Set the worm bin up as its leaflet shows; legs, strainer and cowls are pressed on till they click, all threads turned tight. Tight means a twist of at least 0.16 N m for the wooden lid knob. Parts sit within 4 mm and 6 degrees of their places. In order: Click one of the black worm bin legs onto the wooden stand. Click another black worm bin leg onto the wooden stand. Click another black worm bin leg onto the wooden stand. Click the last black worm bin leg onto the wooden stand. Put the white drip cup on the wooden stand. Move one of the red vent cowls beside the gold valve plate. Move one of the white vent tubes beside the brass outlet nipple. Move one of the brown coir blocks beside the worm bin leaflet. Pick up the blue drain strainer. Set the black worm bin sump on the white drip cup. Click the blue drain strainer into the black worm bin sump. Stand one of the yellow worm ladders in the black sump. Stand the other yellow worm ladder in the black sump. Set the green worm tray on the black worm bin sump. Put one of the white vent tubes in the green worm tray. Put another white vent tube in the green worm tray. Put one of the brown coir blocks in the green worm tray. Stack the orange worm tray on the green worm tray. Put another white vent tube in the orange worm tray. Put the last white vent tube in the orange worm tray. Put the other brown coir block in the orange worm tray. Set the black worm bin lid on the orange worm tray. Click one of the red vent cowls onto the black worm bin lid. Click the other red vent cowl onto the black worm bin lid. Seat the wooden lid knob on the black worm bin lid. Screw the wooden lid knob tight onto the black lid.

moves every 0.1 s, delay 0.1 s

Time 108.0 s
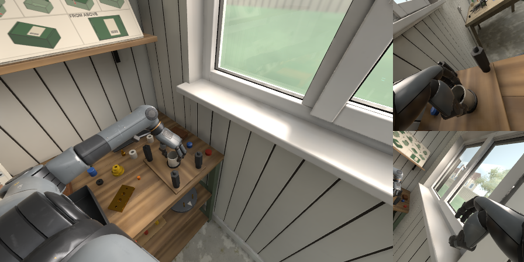C542 R635543240490583555487444582044t516516623i526576624m506577625r487540566e595574148 L475639362499600500403499525041t517483623i526425624m506425624r486457556e404590298 E530542

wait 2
L500500500t503472493i499515497m500514496
L500499500t501487498i500507499m500506499
Lt500501500i500499500m500500501
Lm500499500
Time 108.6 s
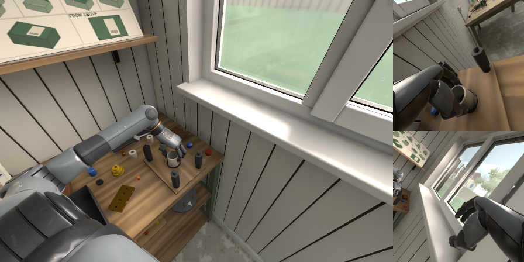C542 R635543240490583555487444582044t516516623i526576624m506577625r487540566e595573148 L475638362499600500403499525043t516484624i526425625m506424625r486457556e404590298 E530542

Lt500501500i500498500m500498500
L500498500t500501500i500498500m500498499
L500486500t500503500i500496500m500496500
L502472501t500508500i501491500m500491500r500502504
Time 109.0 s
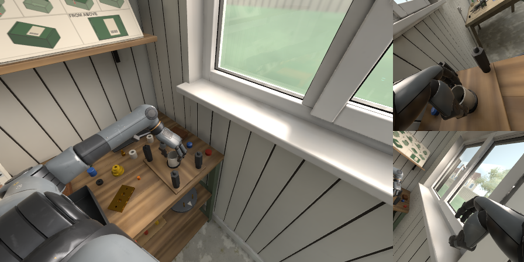C542 R635543240490583555487444582044t516516623i526576624m506577625r487540566e595573148 L475636362499600500403499525048t516486624i526422625m506421625r486457556e404589298 E530542

L511461505502499500500t500508500i501491500r500503506
L522459510503499499500r500502507
L537476517505499499500t501502500i500498500r500500506
L549499521507499498500m500499500r500500504
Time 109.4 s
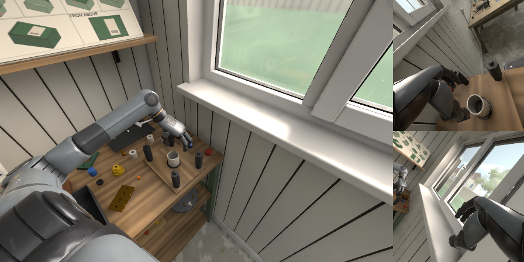C541 R635543240490583555487444582044t516516623i526576624m506577625r487540566e595574149 L484622366500600504403499524064t516494624i527413625m506414625r487460564e408586305 E530542

L555513522508500497500
L554519519509501497500r500500501
L548522514509501498500r500500501
L542524511508501498500
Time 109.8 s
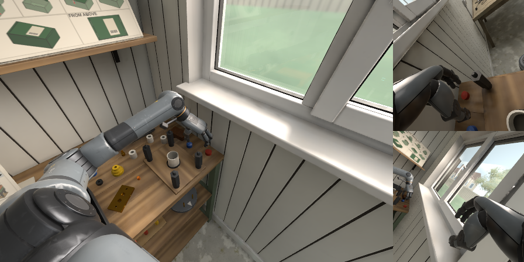C542 R635543240490583555487444582044t516516623i526576624m506577625r487540566e595573148 L509630375504598517403499525064t517494624i527413625m506413625r487460566e422592313 E530542

L531522508506501498500
L520519504504500499500
L510512502503500499500
hold
